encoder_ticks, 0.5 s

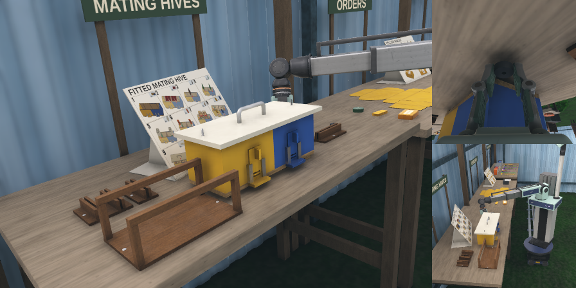R joints 33 87 165 165 20 -91 -101, 743 -354 31, 13 32 -94, -93 37 0, 28. Torso joints 644. Camera 1206 748 408, -19 -93 -31, -97 23 -10
2419,3040,165,165,2270,1013,895,28,644

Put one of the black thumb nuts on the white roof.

2432,3132,168,168,2272,922,914,1,644
